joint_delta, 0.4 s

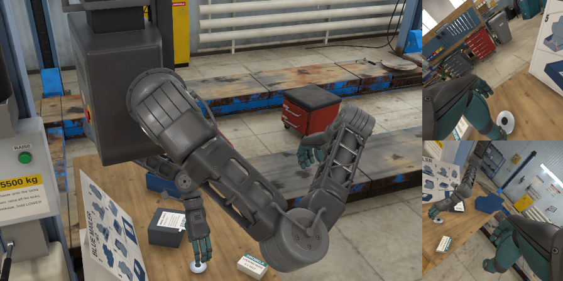R joints 34 46 -35 109 87 -83 -59, 463 -168 1238, 11 3 -99, -16 99 1, 43, tips 15 18 124, 21 75 125, 4 76 125, -13 76 122. L joints -15 21 -49 103 32 -53 -55, 167 -24 915, 0 1 -100, 7 100 1, 81, tips 15 1 124, 21 -95 125, 4 -95 125, -13 -95 122. Torso joints 651. Base. Camera -160 -922 1879, 34 79 -51, 92 -39 1

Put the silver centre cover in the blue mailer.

R500500500500500500500499t500501500i500500500m500500500r500500500 L537476487369555575434501t500500500i500500500m500500500r500500500 B500500500
